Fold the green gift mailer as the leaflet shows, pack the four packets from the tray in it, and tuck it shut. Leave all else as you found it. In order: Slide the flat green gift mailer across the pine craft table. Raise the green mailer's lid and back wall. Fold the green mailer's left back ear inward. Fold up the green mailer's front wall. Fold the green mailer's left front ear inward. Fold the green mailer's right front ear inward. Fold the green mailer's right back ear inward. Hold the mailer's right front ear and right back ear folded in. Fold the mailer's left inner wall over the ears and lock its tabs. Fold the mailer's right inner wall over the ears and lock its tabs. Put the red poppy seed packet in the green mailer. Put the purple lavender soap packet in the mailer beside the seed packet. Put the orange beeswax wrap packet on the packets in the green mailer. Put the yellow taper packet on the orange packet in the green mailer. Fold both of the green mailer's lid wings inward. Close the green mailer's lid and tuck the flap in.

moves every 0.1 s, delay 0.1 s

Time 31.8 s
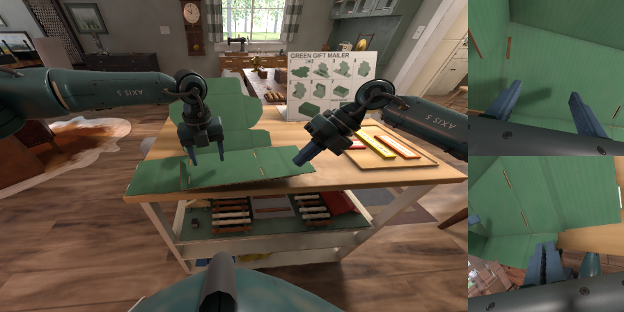C540 R551578321432573491574568498000e630546268 L486582337502600504599498514083e419519297

R503522463494504515500 L500520502500500504500
R483519477496502508500 L500521501
R472512494498500504500 L500516500
R473502509499500501500e491503524 L500509500
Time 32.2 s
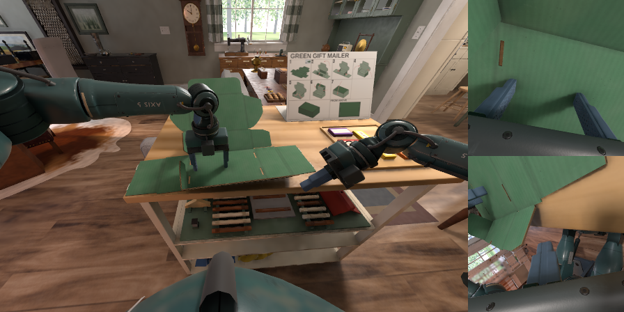C540 R544584314424564489565576492000e634548260 L487588338500600504599500514085e422522299

R479492521e488502529
R485484529
R483484530
R475487527
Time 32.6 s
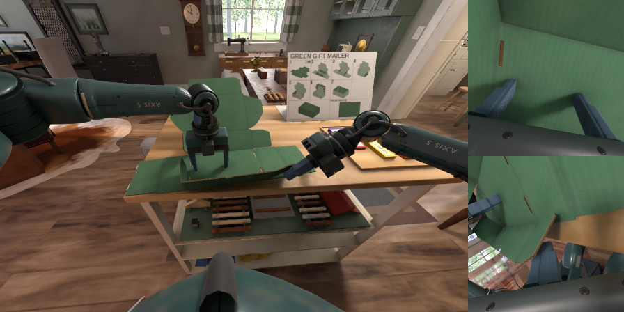C540 R537579324424565489565575492000e628548273 L487587338500600504599500514085e422522299

R468493517
R463499506
R465505496
R469510488
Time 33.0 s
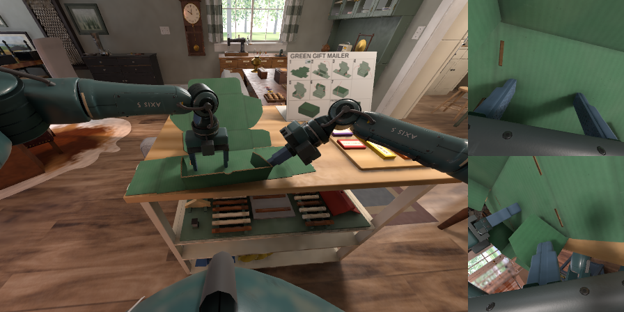C540 R523577327425565489566575492000e621550283 L487587338500600504599500514085e422522299

R479510487e497500504
R491506493
hold
hold
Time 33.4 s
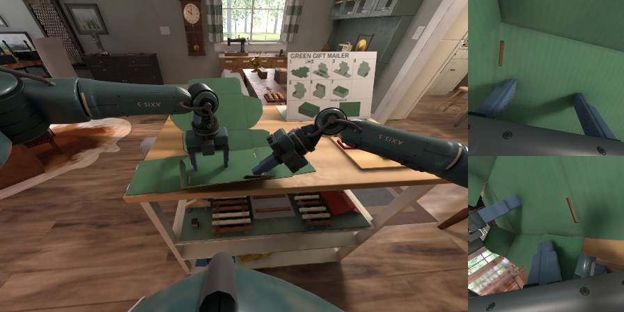C540 R517580323424565489565575492000e620550285 L487587338500600504599500514085e422522299

R500500501
hold
R504497506498501500500
R511492515495503500500
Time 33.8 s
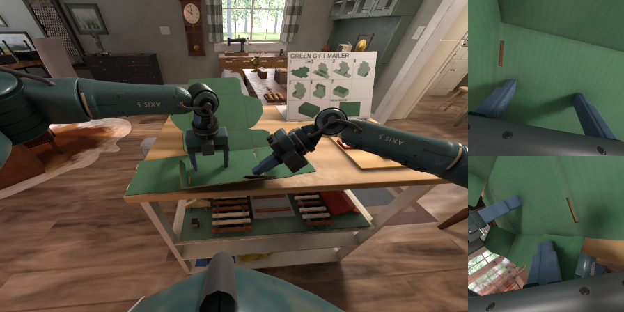C540 R518579324424564489565575491000e620550285 L487587338500600504599499514085e422522299

R519488526491506499500
R526484535487510498500
R531485540481515498500
R533491540475520499500
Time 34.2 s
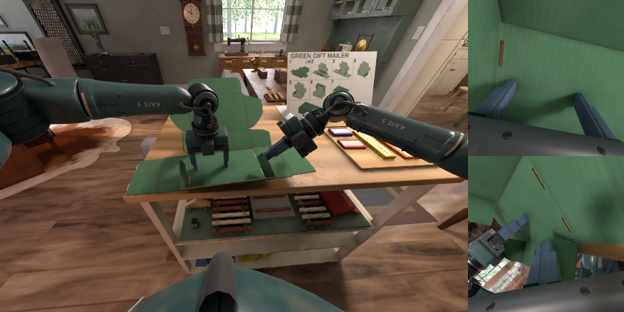C540 R529573338424564488564570467000e618547287 L487587338500600504599500514085e422522299

R534496539471523499500
R534498538469524498500
R528502540470524499500
R519508545472525500500e479495519
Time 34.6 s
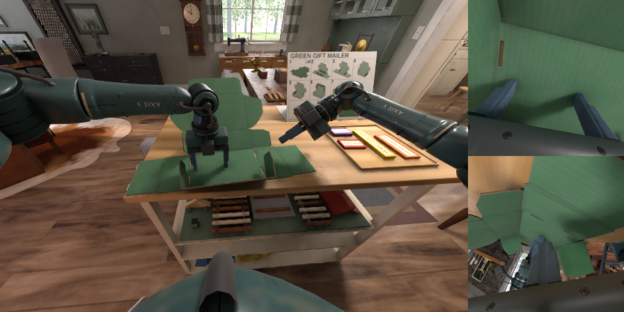C540 R543571355420559488544543421000e613546292 L487587338500600504599500514085e422522299

R510514550474527500500e472498524
R501519552477527500500
R492523548480524500500
R482522539484520500500
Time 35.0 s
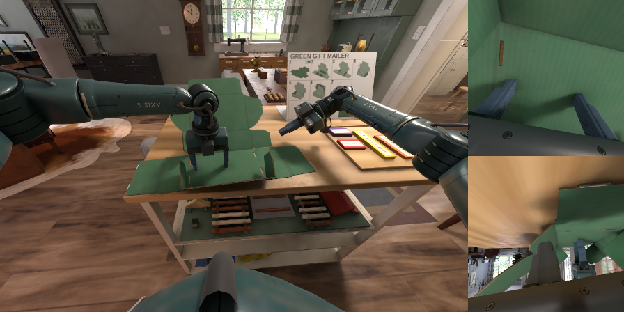C540 R543580378417556499506506400000e598547302 L487588338500600504599500514085e422522299

R474520523490515500500
R468517507496507499500
R473508491499498498500
R486495478500489498500
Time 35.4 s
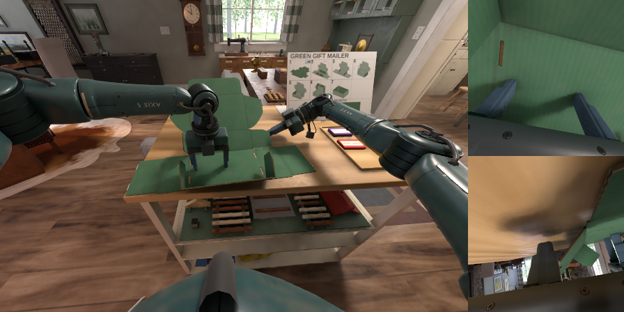C540 R533584379418557501498500400000e593549305 L487588338500600504599499514085e422522299

R496486470501486497500
R493485466501488496500
R487488467501492496500
R479491471501497497500
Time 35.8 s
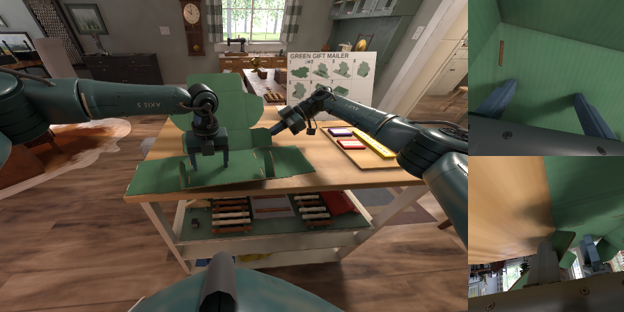C540 R529577365422561489514501401000e600546302 L487588338500600504599500514085e422522299

R472494479502502499500e513493493
R466500489504506501500e507496496
R466507498506508501500e501499500
R470512505507508501500
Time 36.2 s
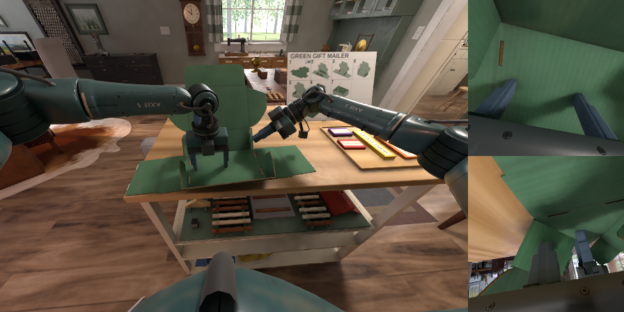C540 R515578361421562501505508400000e604544299 L487587338500600504599500514085e422522299

R478511507505506501500
R490507504502503501500
hold
hold
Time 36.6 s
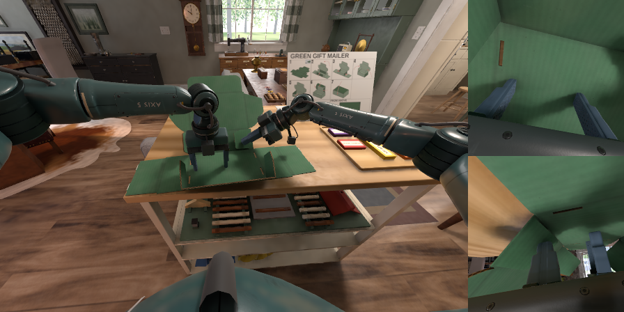C540 R511580362421561506501512401000e603545300 L487587338500600504599500514085e422522299

hold
hold
hold
R500503502
R500503503
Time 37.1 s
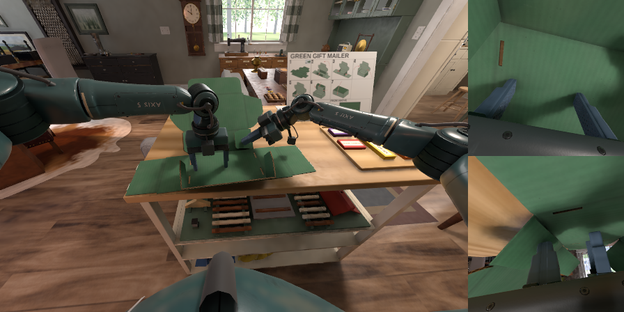C540 R511580362421560506501512401000e603545300 L487587338500600504599500514085e422522299

hold
hold
hold
hold
R506491493498497495514
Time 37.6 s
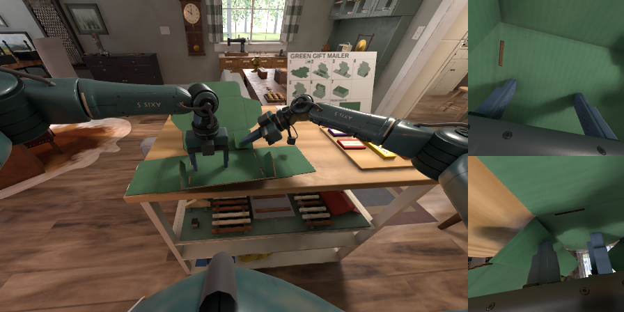C540 R511580362421560506501511401000e602545300 L487587338500600504599500514085e422522299

R512481485496494489540
R516472480494493483540
R517471479491492477540
R515473482489493473540
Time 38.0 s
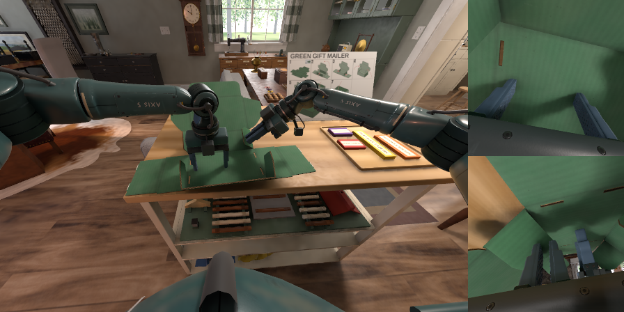C540 R517572355434575496511504401020e601533301 L487587338500600504599500514085e422522299

R512479488489494472540 L500509499
R510482491489495472540 L501508491
R509484492490495473540 L501508481
R506493498492496479540 L502508474499499500500e494496497
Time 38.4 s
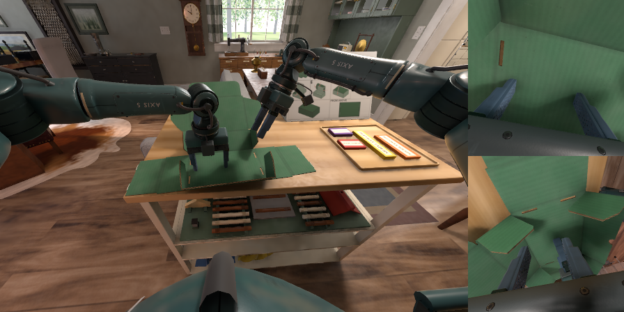C540 R522562349474593476516480403060e585520305 L487587335500600505599500514085e421521298

R502503505495498486540 L502508473e495495497
R500506505498499494540 L502508474
R500503502 L501508474498500500500
R501500500500500500500 L501508482
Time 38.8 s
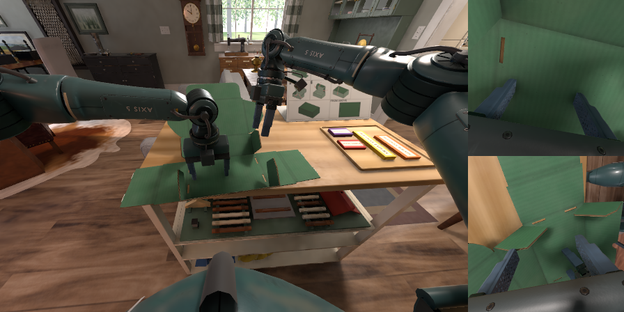C540 R523563350486595471516473405092e577519307 L487588326500600505599500516085e418519296

hold
hold
hold
hold
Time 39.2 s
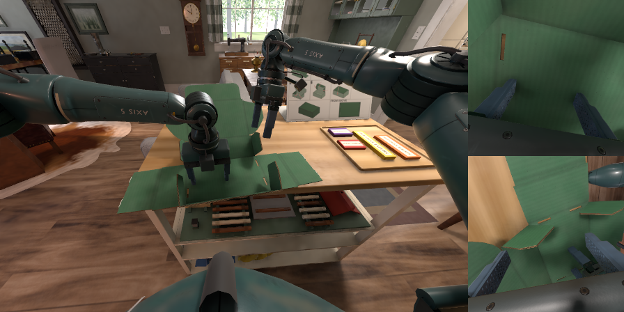C540 R523563350486595471515473405109e577519307 L488588324500600505599500516085e418519296

hold
hold
R499500500
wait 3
R501509498500499500500
R502516495501498500500
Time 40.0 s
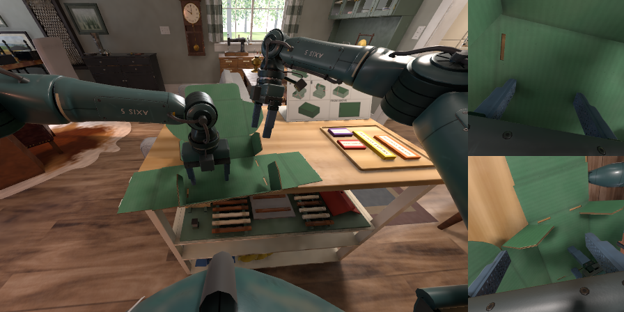C540 R523563350486595471516473405109e577520307 L488588324500600505599500516085e418519296

R503512488504499500500
R504504481507500501500e528493490
R505500474506500501500e530490486
R506501471503500500500
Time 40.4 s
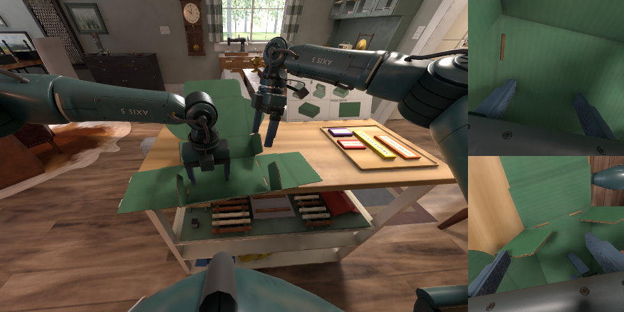C540 R524566344486597479517481403110e588518303 L488588324500600505599500516085e418519297

R506503470498500499500
R505505472
R504509477501500500500
R504511484507500501500
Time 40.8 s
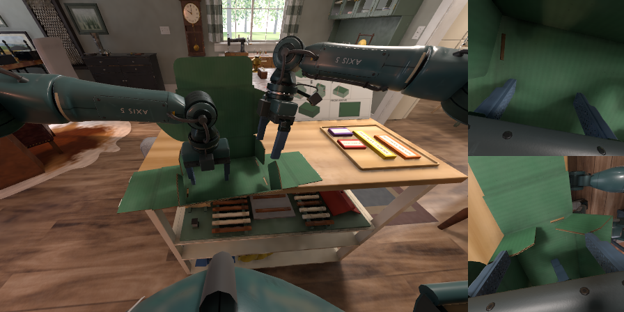C540 R526567332486597480517483403109e597517299 L488587324500600505599500516085e418519296

R502508493507500501500
R499508501503500500485
R498510506501500500500 L500508497498500500500
R498511508501500500473
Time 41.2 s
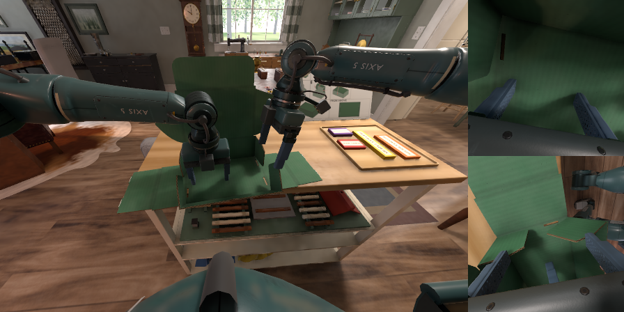C540 R527568330484598487517490402099e600517297 L488587324500600505599500516085e418519297

R498512508503500500500
R498513508505499500479
R498514507506499501500
R498514507508499501489
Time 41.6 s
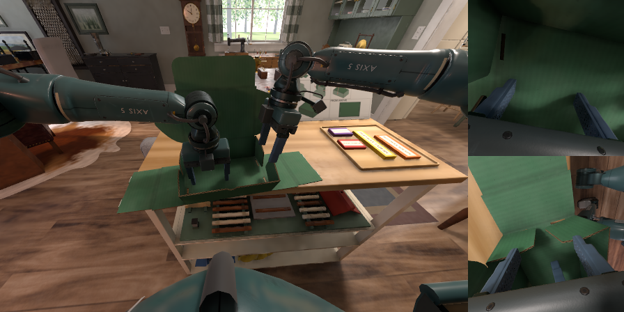C540 R526569333483598492518495402068e599517298 L488587324500600505599500516085e418519297

R499514504506499500500
R500513502504499500492
R501514500503500500500
R501512500503500500500
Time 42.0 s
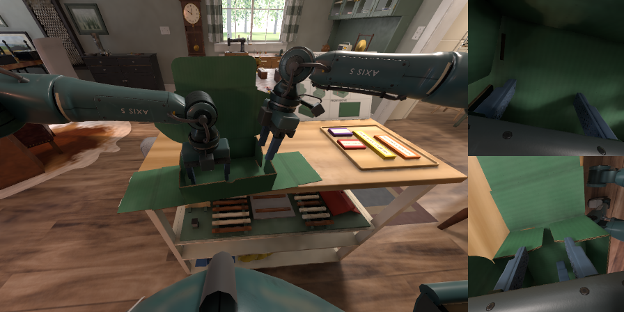C540 R525570335481598500518504402050e601518297 L488587324500600505599500516085e418519297

hold
hold
R502513498 L499493497499499500460
R502513498500499499497 L498476498499499500460
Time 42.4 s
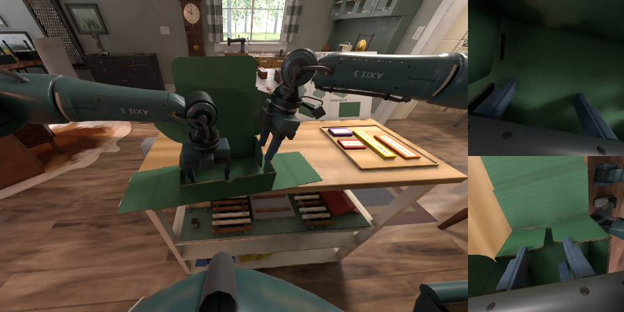C540 R525570335481598502518506402049e602517296 L487587323499600504599500516081e418518296

L498456502500499500460
R501512499 L495448501499498499460e495477489
L481456495500497495460e475483480
L466472489502495491460e453497471
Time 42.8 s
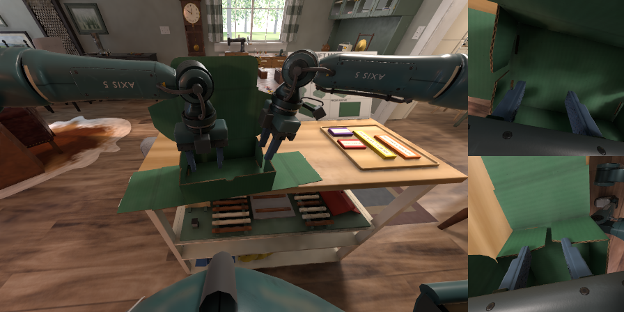C540 R525571335481598503518507402045e602518296 L485569323501600504598498519050e413511291

R501512498 L454488484502494487460e438511461
L449498481502494485464e434522452
L447503480502493485500e438529444
L448505480503493485500e446534437
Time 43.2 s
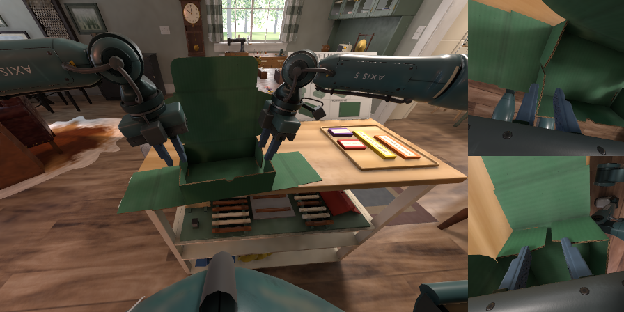C540 R525571335481598504519507402045e602518296 L462564315523597509593475528009e386519270

L450513479503493485500e455538431
L453522479504493486500e466539427
L458531480504493487500
L462538481504493488500
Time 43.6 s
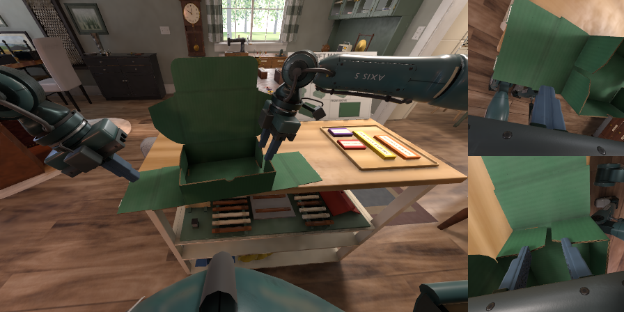C540 R525571335481598504519507402045e602518296 L443571307540590518583456534000e370536239

L465541482505493489500
L470540484505493490500
L485537491503495493500
L501534500502497496500
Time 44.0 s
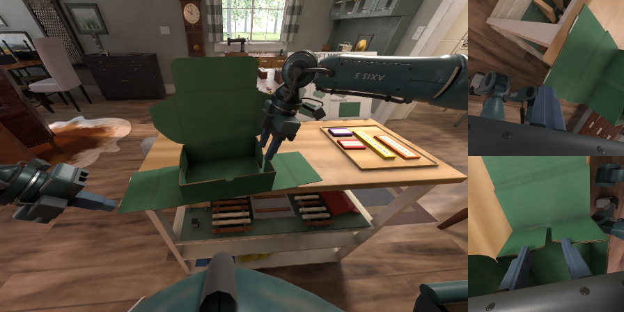C540 R525571335481598504519507402045e602518296 L430590300553580529570440538000e370545215

L513529507
L517523508500499500500
L512513505
L504504502
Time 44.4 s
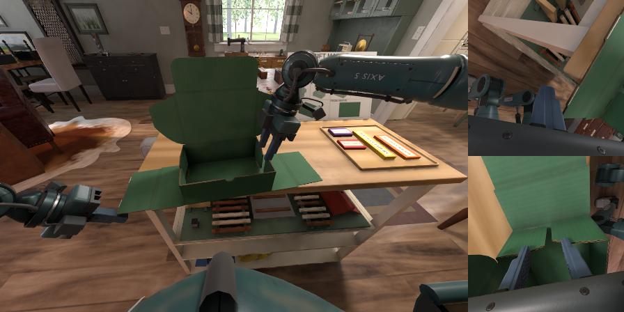C540 R525571335481598503519507402045e602518296 L435600302554579531569438539000e369544221

hold
L500500501
L500498501
L500488501500502499500
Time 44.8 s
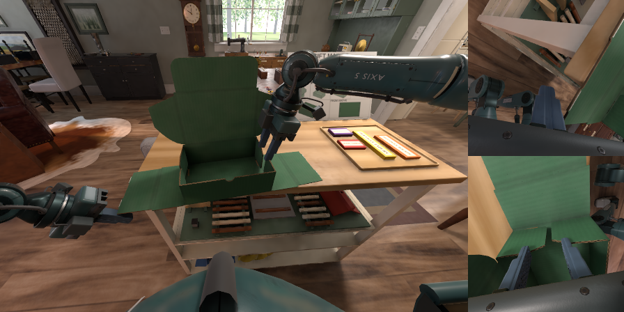C540 R525571335481598504519507402045e602518296 L435599302554579530569438538000e369544221

L500475501501505497514
L503466503502509495511
L508463505503513494525
L513463506503514494500
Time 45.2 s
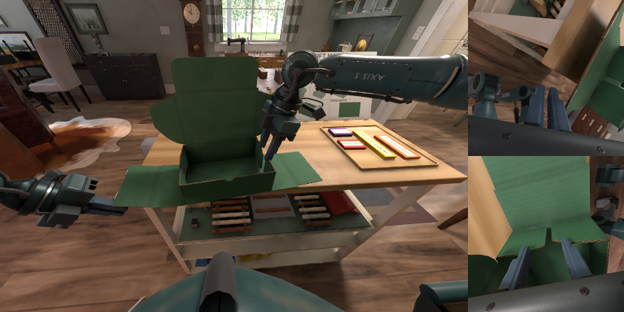C540 R525571335481598504519507402045e602518296 L437584303563573524569432526020e369543222

L516464507502513494525
L521467507501512494500
L526471507501509495523
L531477508501505497500
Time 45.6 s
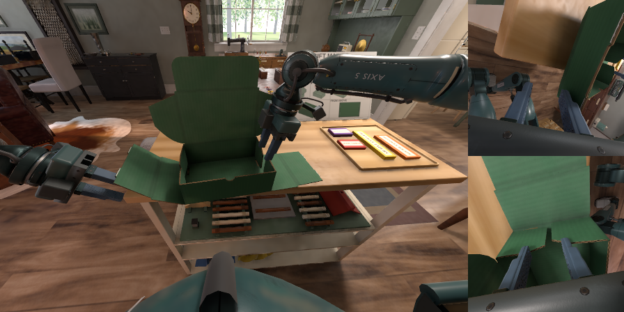C540 R525571335481598504519507402045e602518296 L445571305571568515567427514049e369540232

L534484509500503498516e504487529
L537491509500501500500e505485531
L539497509500500502500e507484533
L539504508499500502500e510484535
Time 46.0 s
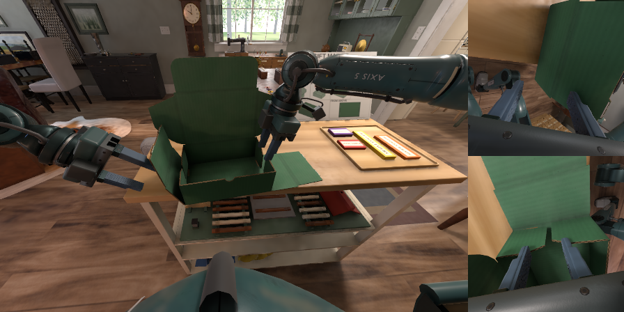C540 R525571335481598504519507402045e602518296 L461567309572568514567427512065e371534246

L537509508499500503500e512485535
L532513507500500503500e513489532
L528514506500500502503e512494528
L517509504
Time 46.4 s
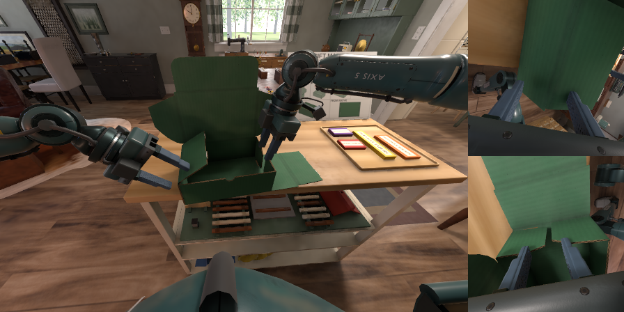C540 R525571335481598504519507402045e602518296 L475571312569571513570429513067e377529259

L506504501
L501502501500500501500
hold
hold
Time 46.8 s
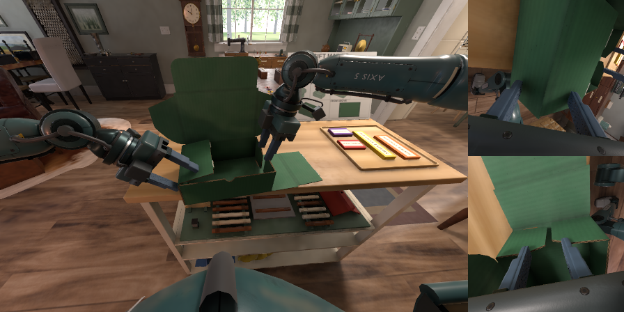C540 R525571335481598504519507402045e602518296 L476572312569571513570430513067e377529261

hold
L501503501497501506500
L501505501495502511492
L502506502495502513500
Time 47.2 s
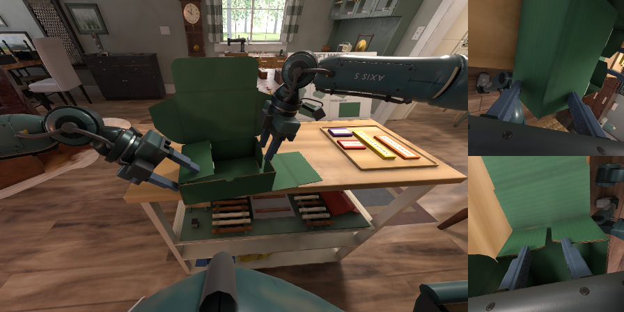C540 R525571335481598504519507402045e602518296 L477573312563577510575436514066e380526264

L502507502494502514500
L501507502493502514500
L500507501493502513493
L500507501492503513500e521484519
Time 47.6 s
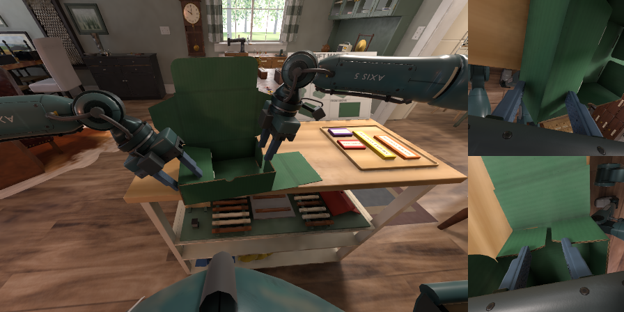C540 R525571335481598504519507402045e602518296 L477575312547588500587453517053e387520273

L500508500491503514500
L500511500488503515500
L498514500485503516494
L498515500484503516500
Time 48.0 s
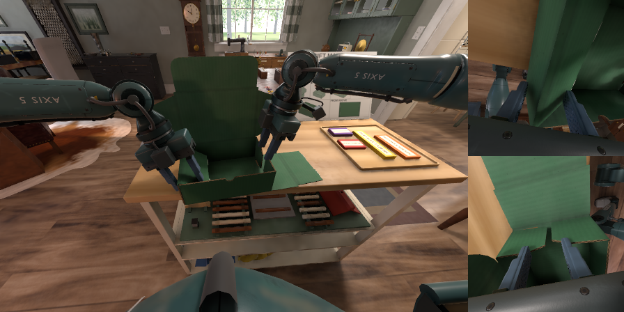C540 R525570335481598504519507402045e602518296 L477579312524595480596480518047e399515283

L498515500486502515494
L496512500491501511500
L495509499496500507491
L495507499498500505500
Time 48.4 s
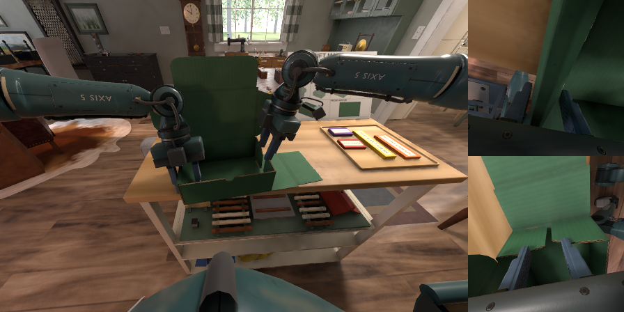C540 R525570335481598504519507402045e602518296 L475584312510595469598496519032e407515290

L495506499499500505493
L494502500
L492501499499500502490
L492500499499500501490
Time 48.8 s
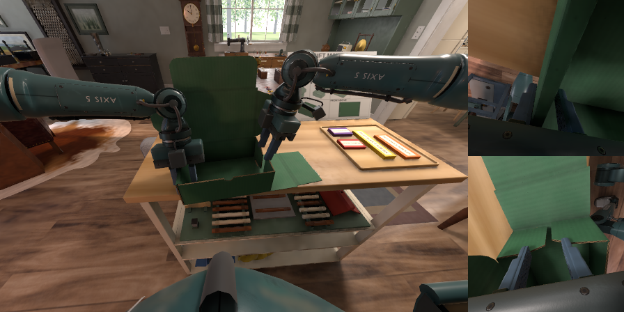C540 R525570335481598503519507402045e602518296 L474584312507595468598498518024e408515290

L494500499499500502490
L496500500500500502490
L498500500500499502492
L499501500499499501493
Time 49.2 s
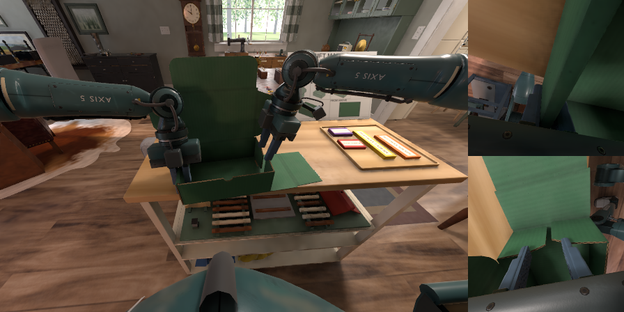C540 R525571334481598503519507402045e602518296 L472583311507595469598499518011e407515289

L501501501499500501495
L501501501499500500495
hold
L501502501499500500497
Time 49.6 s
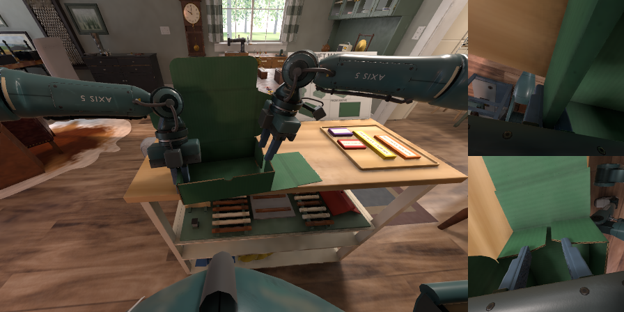C540 R525571334481598503519507402045e602518296 L472583311506595468598500518009e407515289

L501507500498500500500
L501513500496500499500e503505504
L501519499495499499508
L501523499495499499500
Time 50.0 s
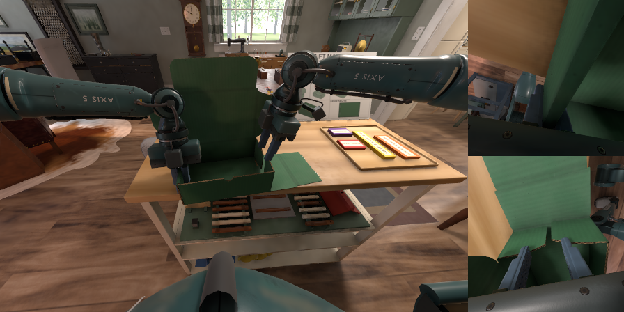C540 R525571335481598504519507402045e602518296 L472586311506594466598500518010e408516290

L501519499
hold
hold
hold
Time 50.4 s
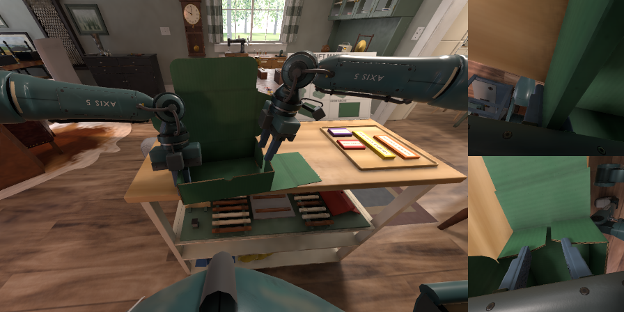C540 R525571335481598504519507402045e602518297 L472586312505595468598500518010e408516291

hold
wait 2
R502498499 L501508499497500499490
R507486496501498499460 L500502501499500500500
R521485487509490500460e525493479 L500501501500499500500
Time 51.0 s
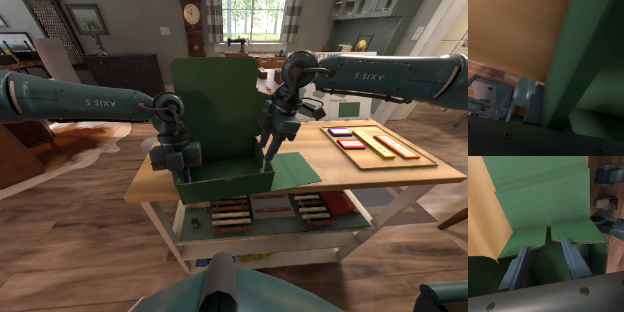C540 R526569334482598503519506402046e603517295 L472586311505595469599500517009e407515290

R537491478517482500460
R546499473521479500467
R547504472521478500500 L500500501500501500500
R546512474518476502500 L497500505500506500500
